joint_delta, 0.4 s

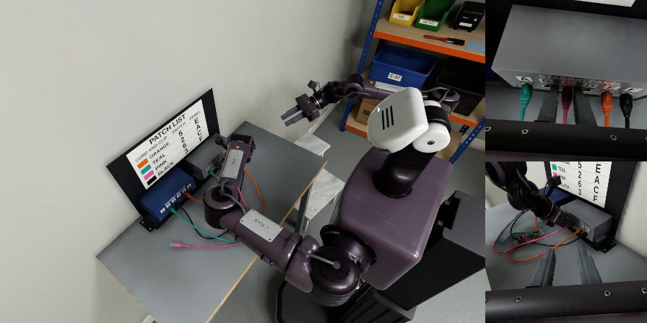R joints 107 103 -107 120 -31 32 -110, 480 -280 233, 53 75 -39, 82 -58 0, 30. L joints 89 4 -102 70 -59 -36 -29, 661 -44 74, 68 1 -74, 1 -100 0, 19. Torso joints 728. Base. Camera 83 457 965, 43 -49 -76, -79 -61 -6

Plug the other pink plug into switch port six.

R501501501502499499501500 L531527514573440496564510 B500500500
